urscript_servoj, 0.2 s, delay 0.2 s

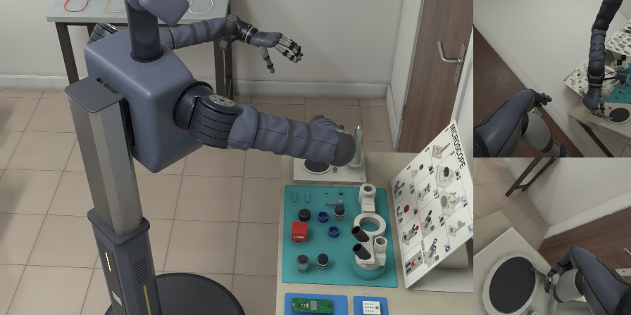R joints 64 33 -101 81 26 -35 37, 611 -149 821, 23 -26 -94, 74 67 0, 1, tips 15 34 124, 16 57 126, 6 44 66, -10 42 59, -21 41 54. L joints 48 36 -48 70 128 -52 -81, 629 108 1031, 22 -61 -76, -19 74 -65, 96, tips 15 12 123, 21 -106 124, 4 -106 125, -13 -107 122, -28 -104 102. Torso joints 792. Base. Camera -678 -1184 2255, 48 57 -66, 75 -66 -3
servoj([1.1097, 0.5773, -1.7697, 1.4064, 0.4455, -0.6165, 0.6496]) # right
rq_move(251) # right
set_thumb([0.015, 0.034, 0.124]) # right
set_index([0.016, 0.057, 0.126]) # right
set_middle([0.006, 0.044, 0.066]) # right
set_ring([-0.010, 0.042, 0.059]) # right
set_little([-0.021, 0.041, 0.054]) # right
servoj([0.8452, 0.6273, -0.8375, 1.2238, 2.2321, -0.9143, -1.4210]) # left
rq_move(0) # left
set_thumb([0.015, 0.012, 0.123]) # left
set_index([0.021, -0.106, 0.124]) # left
set_middle([0.004, -0.106, 0.125]) # left
set_ring([-0.013, -0.107, 0.122]) # left
set_little([-0.028, -0.104, 0.102]) # left
set_torso([0.792])
set_base([0.000, 0.000, 0.0000])

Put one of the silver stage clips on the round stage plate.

servoj([1.0931, 0.5706, -1.7658, 1.3869, 0.4310, -0.6048, 0.6540]) # right
rq_move(255) # right
set_thumb([0.015, 0.039, 0.123]) # right
set_index([0.016, 0.052, 0.124]) # right
set_little([-0.021, 0.041, 0.053]) # right
set_base([0.000, 0.000, 0.0004])
